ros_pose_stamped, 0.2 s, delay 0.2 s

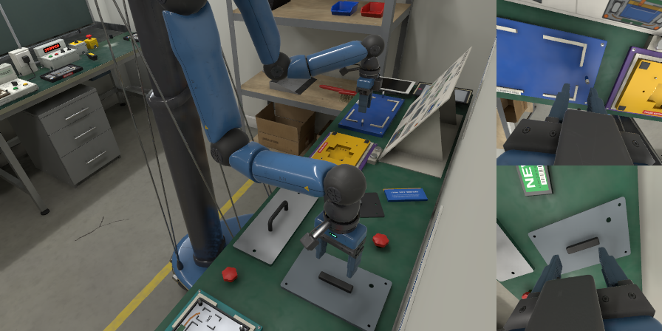R 421 -416 884, 0 -1 -100, 88 -48 0, 68. L 489 286 889, 0 0 -100, -34 -94 0, 34. Base. Camera 400 -912 1537, -24 75 -61, 97 24 -9
right_pose: {position: {x: 0.4208, y: -0.4163, z: 0.8840}, orientation: {x: 0.861, y: 0.508, z: -0.002, w: 0.003}}
right_gripper: {position: 0.0680}
left_pose: {position: {x: 0.4886, y: 0.2860, z: 0.8894}, orientation: {x: -0.985, y: 0.171, z: 0.001, w: 0.000}}
left_gripper: {position: 0.0340}
base: {forward: 0.0000, left: 0.0000, turn_left: 0.000}

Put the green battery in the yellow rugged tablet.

right_pose: {position: {x: 0.4418, y: -0.3036, z: 0.8833}, orientation: {x: 0.879, y: 0.477, z: -0.002, w: 0.001}}
left_pose: {position: {x: 0.4887, y: 0.2856, z: 0.8896}, orientation: {x: -0.985, y: 0.171, z: 0.000, w: 0.000}}
base: {forward: 0.0000, left: 0.0001, turn_left: 0.000}
